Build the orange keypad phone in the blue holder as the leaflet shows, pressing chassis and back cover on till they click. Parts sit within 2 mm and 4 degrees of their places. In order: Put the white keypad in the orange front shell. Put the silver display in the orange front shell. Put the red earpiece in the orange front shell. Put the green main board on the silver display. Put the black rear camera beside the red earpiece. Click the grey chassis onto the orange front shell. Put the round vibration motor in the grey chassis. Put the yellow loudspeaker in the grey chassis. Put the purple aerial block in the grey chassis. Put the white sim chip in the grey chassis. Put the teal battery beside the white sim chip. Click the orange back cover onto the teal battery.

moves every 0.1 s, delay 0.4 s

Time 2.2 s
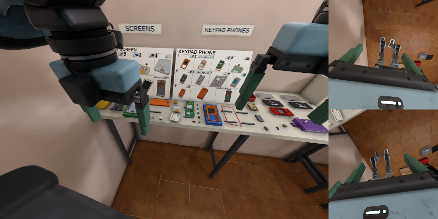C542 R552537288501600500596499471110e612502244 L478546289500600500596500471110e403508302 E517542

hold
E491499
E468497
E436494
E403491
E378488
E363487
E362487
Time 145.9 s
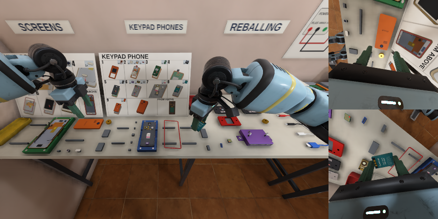C544 R529590319501600500436501423055e600549292 L417584334500600500499500600061e374537269 E500544

R448500495500477500500
R450500495500477500500
R456501495500480500500
R464503496500484501500
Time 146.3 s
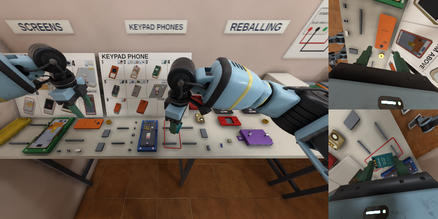C544 R506589317501600500466500406055e580547298 L417584334500600500499500600061e374537269 E500544

R476511498500490501500
R487520499500494500500
R495522500
R498518500
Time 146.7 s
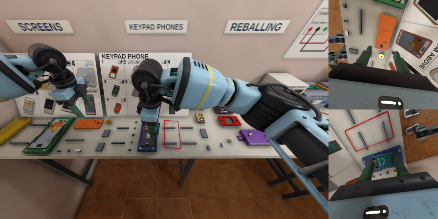C544 R487590315501600500496500400055e562546300 L417584334500600500499500600061e374537269 E500544

R500510500
hold
hold
hold
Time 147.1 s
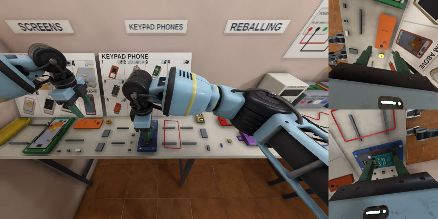C544 R483598314501600500501500400055e558550299 L417584334500600500499500600061e374537269 E500544

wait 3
R499501500500500501500
R499502500501500502500
R500502500
R500503500
hold
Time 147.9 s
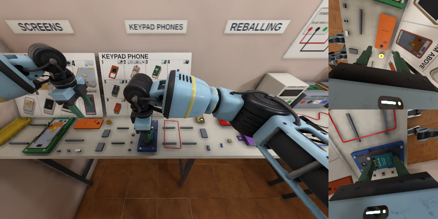C544 R483599314501600500501500400055e559551299 L417584334500600500499500600061e374537269 E500544

hold
hold
hold
hold
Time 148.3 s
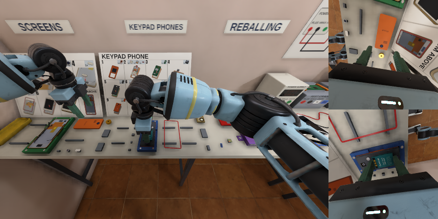C544 R483600314499600500501500400055e559552299 L417584334500600500499500600061e374537269 E500544

L495502500
R500500500500500500510 L490505499
R500500500500500500505 L486514499
R500499500 L484523499
R500492501 L488529499
R500483501 L495531500
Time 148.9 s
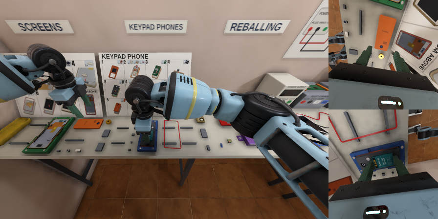C544 R483600314499600500501500400063e559551299 L415585334500600500499500600061e373538268 E500544

R504474500500497500500 L499527500
R510469500500493500500 L500519500
R521471501500486500500 L500510500
R532479501500478500500
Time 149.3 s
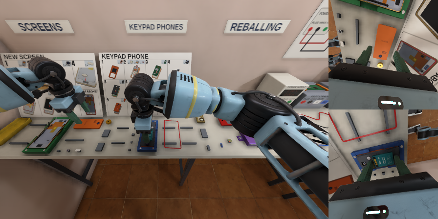C544 R483597314499600501501501400060e559550300 L410597334500600500499500600061e372543266 E500544

R543489502500471500500e540489498
R549496503500467500500e549487494
R552500503500465499500
R552500503500465499500
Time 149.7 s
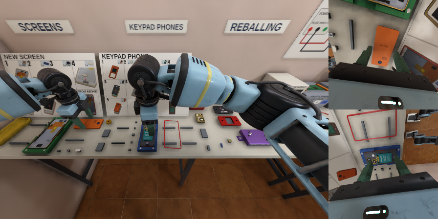C544 R492585315499600501522501402060e567544300 L410602334500600500499500600061e372545266 E500544

R552501503499464499500
R553500503500464499500
R553500502500464499500
R552500502500465499500
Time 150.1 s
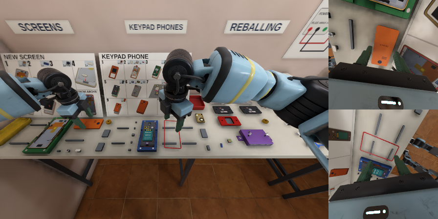C544 R514584316499600501567501426060e588541296 L410602334500600500499500600061e371545266 E500544

R546500503500469499500
R538500502500474499500
R527500501500481499500 L500500500
R516500501500488500500
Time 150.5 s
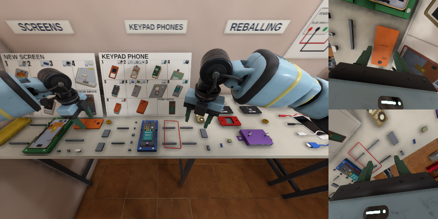C544 R537584317500600500596500470060e607543288 L410602334500600500499500600061e371545266 E500544

R507500501
hold
hold
L500505499501500500500
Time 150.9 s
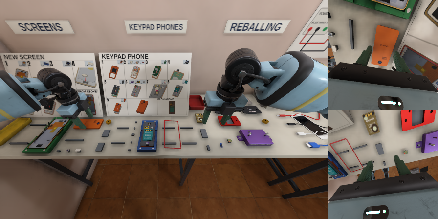C544 R549584318500600500600500500060e616544282 L410602334500600500499500600061e371545266 E500544

L501510499502501501500
L500509500502501501500
L500505500501500500500
L500502500
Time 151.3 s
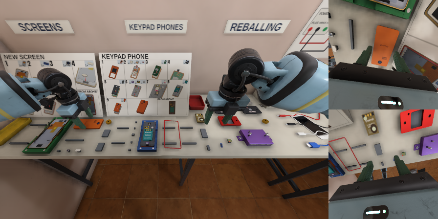C544 R549584318500600500600500501060e616544282 L410603334500600501499499600061e371545266 E500544

L500501500500500500460
L500500500500500500460
L500500500500500500460
L500500500500500500490
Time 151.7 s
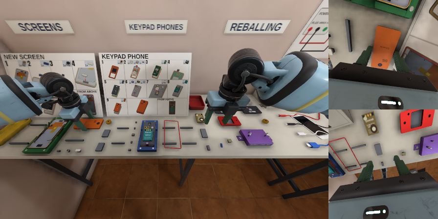C544 R549584318500600500600500501060e616544282 L410605334499600502500498600061e371546265 E500544

L500498500500500500490
L500492500500500500490
L502483500500499500500
L508476498500495500500
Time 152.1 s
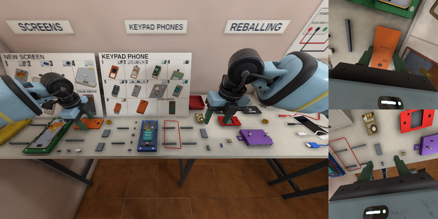C544 R549584318500600500600500501060e616544282 L410605334499600502500498600055e371546265 E500544

L516473497500491500500e504486505
L527481494499484500500
L539490492499477500500
L547498490499471499500
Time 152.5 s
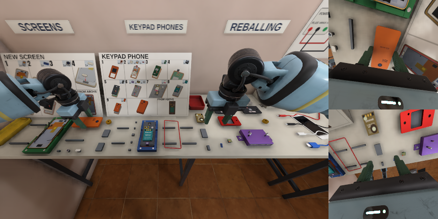C544 R549584318500600500600500501060e616544282 L412599334499600503497497600055e371544266 E500544

L552499489500468499500
L553500488499467499500
L554500488499467499500
L554501489499467500500e527496523
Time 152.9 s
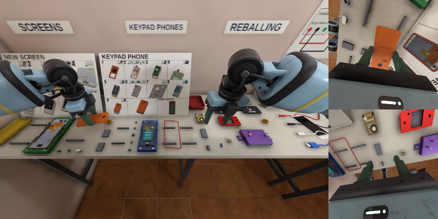C544 R549584318500600500600500501060e616544282 L427594330499600502465498594055e376541271 E500544

L553500489500467500500e530495523
L553499489500467499500e532497522
L553500489500468499500e534499521
Re500496500 L550500490500470499500e535498519
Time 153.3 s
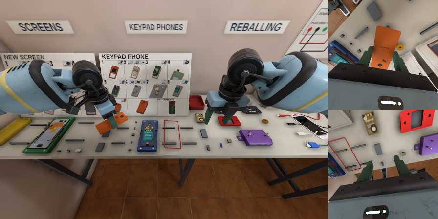C544 R549584318500600500600500501060e616544282 L451594325499600501425499566055e387541281 E500544

L545501490500472499500
L534502493500478499500
L524504495500485500500
L512509498500492500500
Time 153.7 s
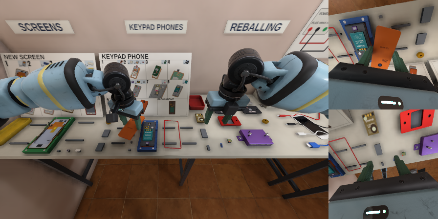C544 R549584318500600500600500501060e616543282 L473594320499600500403499524055e401539291 E500544

L504512499
L500509500
hold
hold
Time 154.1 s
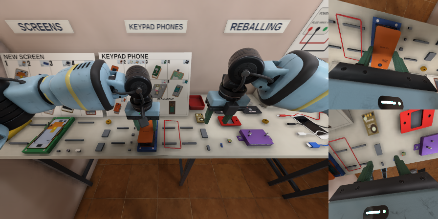C544 R549584318500600500600500501060e616543282 L484595318499600500400499500055e410540294 E500544

hold
hold
hold
hold
L500502500
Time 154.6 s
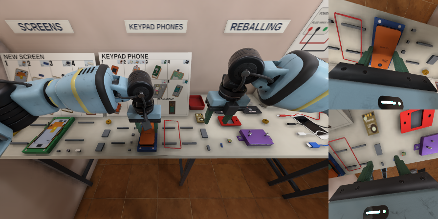C544 R549584318500600500600500501060e616543282 L485598318500600500400500500055e410541294 E500544

L500504501499500499500
L500505501
L499504500
hold
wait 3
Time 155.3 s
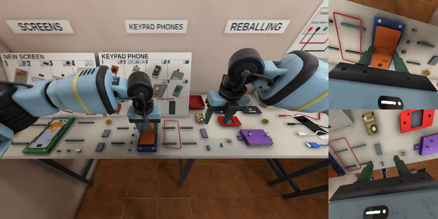C544 R549584318500600500600500501060e616543282 L485599318501600499400501500055e410542294 E500544

hold
L500505500
L500509500
L500512500
L500514500
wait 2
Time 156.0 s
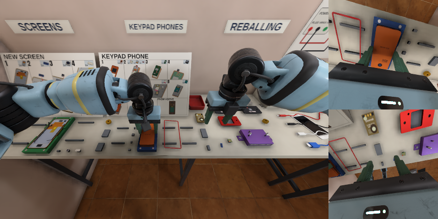C544 R549584318500600500600500501060e616543282 L484600318500600500400500500055e410543295 E500544

L500506500
L500499500
L500497500
hold
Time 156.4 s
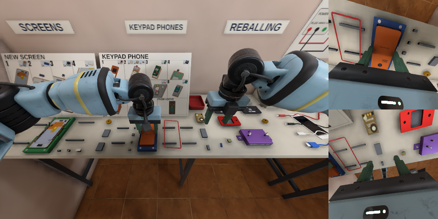C544 R549584318500600500600500501060e616543282 L484600318500600500400500500055e410543295 E500544

L500500500
L500502500
L500502500
hold
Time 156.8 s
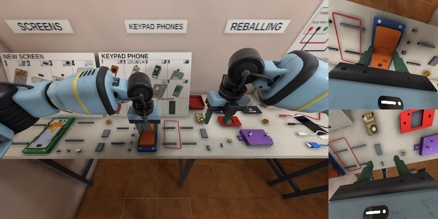C544 R549584318500600500600500501060e616543282 L484599318501600499400501500055e410542294 E500544

L500501500
hold
hold
hold
L500500500500500500510
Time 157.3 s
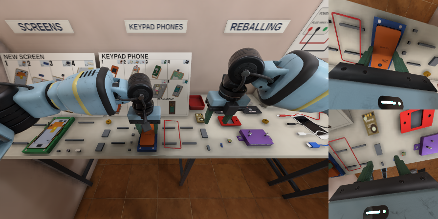C544 R549584318500600500600500501060e616543282 L484600318500600500400500500055e410543294 E500544

L500500500500500500505
L500498500
L500491500
L500483500
L499474500500503500500
L497468500500507500500
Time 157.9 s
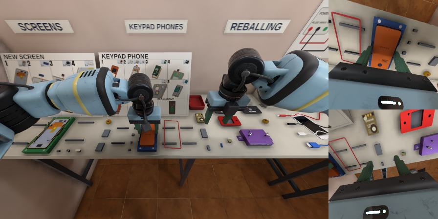C544 R549584318500600500600500501060e616543282 L484600318500600500400500500060e410542294 E500544

L493472500500515500500e496483497
L490481500500522500500
L487491500499528500500
L486498500499532500500
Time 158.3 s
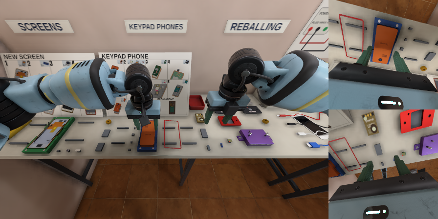C544 R549584318500600500600500501060e616543282 L484589318500600500400500505060e409538294 E500544

L485500500500535500500
L485500500501535500500
L485500500500535500500
L484500499500535500500
